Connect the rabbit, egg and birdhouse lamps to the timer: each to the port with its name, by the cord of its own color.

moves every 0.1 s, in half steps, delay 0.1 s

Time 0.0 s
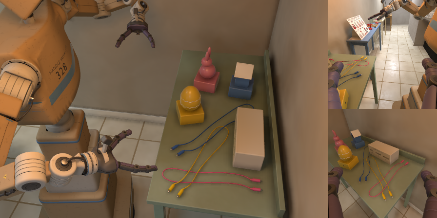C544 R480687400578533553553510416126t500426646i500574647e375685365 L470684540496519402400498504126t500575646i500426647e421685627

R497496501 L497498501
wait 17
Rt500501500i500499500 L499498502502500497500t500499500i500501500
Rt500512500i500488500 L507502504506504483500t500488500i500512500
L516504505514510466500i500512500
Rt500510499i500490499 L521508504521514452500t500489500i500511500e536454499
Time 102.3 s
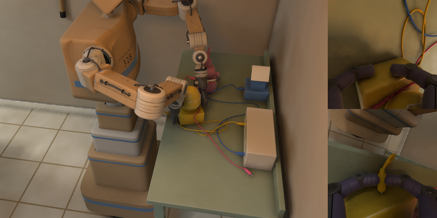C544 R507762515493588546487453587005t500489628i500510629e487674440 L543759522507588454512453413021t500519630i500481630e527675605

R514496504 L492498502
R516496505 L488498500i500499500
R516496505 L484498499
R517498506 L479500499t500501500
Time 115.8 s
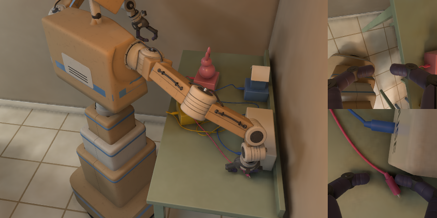C544 R572767437504594534599500490037t500473630i500526630e523675437 L482730622545589503584459465022t500519631i500481630e411649652

R465496499
R465496499
R465496499
R465496499
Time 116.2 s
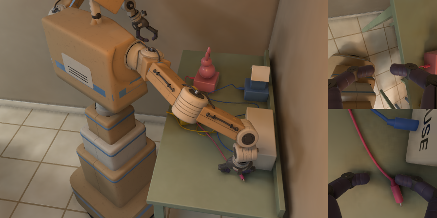C544 R565767437504594534599500490037t500473630i500526630e516673434 L482730622545589503584459465022t500519631i500481630e411649652

R468496499
R469494500
R482482498
R496466500
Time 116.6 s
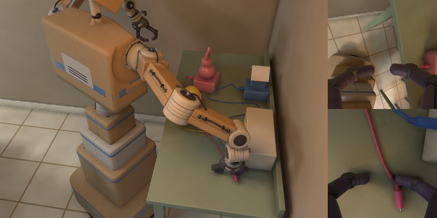C544 R559765436504594534599500490037t500473630i500526630e511672431 L482730622545589503584459465022t500519631i500481630e411649652

R502458501497498501500
R503452502491496499500
R506456501479492499500
R509464501468488499500
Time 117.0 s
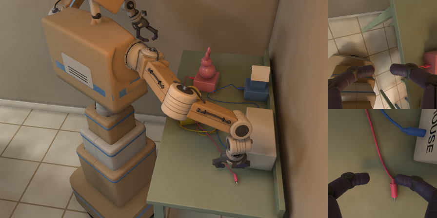C544 R561757436503597526600498493037t500473630i500526630e509666432 L482730622545589503584459465022t500519631i500481630e411649652

R508478505461490502500
R503490507459496505500
R500494504475498503500
hold
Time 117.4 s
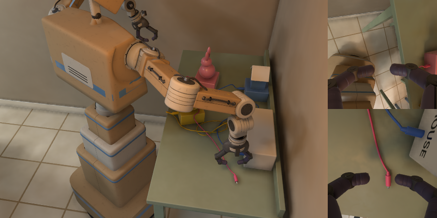C544 R562754437501600500600499499037t500473630i500526630e512661434 L482730623544590503584459465022t500519631i500481630e411649652

hold
R496498500500500500500
hold
R500500496t500506500i500495500
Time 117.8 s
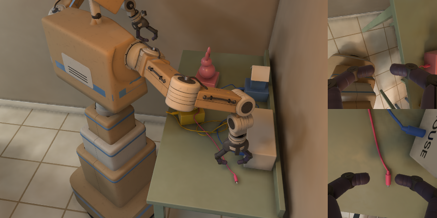C544 R562754437501600500600499499037t500473630i500526630e512661434 L482730622545589503584459465022t500519631i500481630e411649652

R511516471500492500500
R520534449500486500500t500505500i500495500
R516542460500490500500i500496500
R504538486
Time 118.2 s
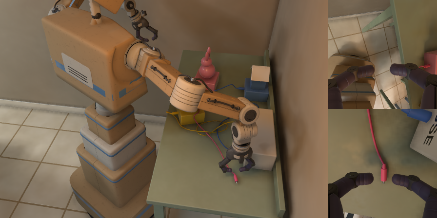C544 R565761429500600501600500505025t500479630i500521630e517664436 L482730622545589503584459465022t500519631i500481630e411649652

R498530499t500499500i500497499
R496524500t500506497i500487494
R497520501t500502499i500495498
R498514499t500508497i500489495
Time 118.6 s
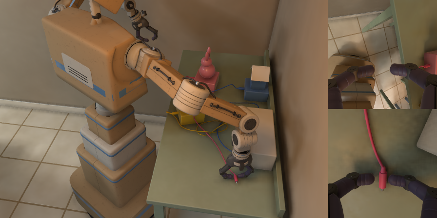C544 R565767429500600500600500505013t500483628i500512627e519667436 L482730622545589503584459465022t500519631i500481630e411649652

R498506499t500498502i500507504
hold
Rt500494503i500510504
R497500501t500495503i500508503
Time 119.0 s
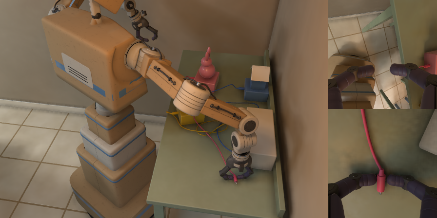C544 R565768429500600500600500505016t500483628i500516629e519668436 L482730623545589503584459465022t500519631i500481630e411649652

Rt500503503i500499503
Rt500505502i500497502
hold
R497504501t500504501i500495501
